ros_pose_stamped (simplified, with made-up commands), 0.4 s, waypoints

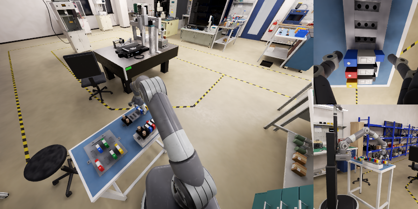R 707 214 53, 5 3 -100, 78 62 5, 106, tips 0 -66 176, 30 123 158, 0 63 178, -30 123 158. Base. Camera 20 145 809, 69 -10 -72, -14 -99 0
pose: {position: {x: 0.7068, y: 0.2137, z: 0.0534}, orientation: {x: 0.432, y: 0.901, z: 0.023, w: 0.014}}
gripper: {position: 0.1063}
thumb: {thumb_x: 0.0000, thumb_y: -0.0664, thumb_z: 0.1756}
index: {index_x: 0.0303, index_y: 0.1231, index_z: 0.1583}
middle: {middle_x: 0.0000, middle_y: 0.0633, middle_z: 0.1780}
ring: {ring_x: -0.0303, ring_y: 0.1229, ring_z: 0.1581}
base: {forward: 0.0000, left: 0.0000, turn_left: 0.000}

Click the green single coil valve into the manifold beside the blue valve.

pose: {position: {x: 0.6948, y: 0.2206, z: 0.0989}, orientation: {x: 0.432, y: 0.901, z: 0.023, w: 0.015}}
gripper: {position: 0.0921}
thumb: {thumb_x: 0.0000, thumb_y: -0.0585, thumb_z: 0.1766}
index: {index_x: 0.0303, index_y: 0.1242, index_z: 0.1568}
middle: {middle_x: 0.0000, middle_y: 0.0545, middle_z: 0.1780}
ring: {ring_x: -0.0303, ring_y: 0.1240, ring_z: 0.1566}
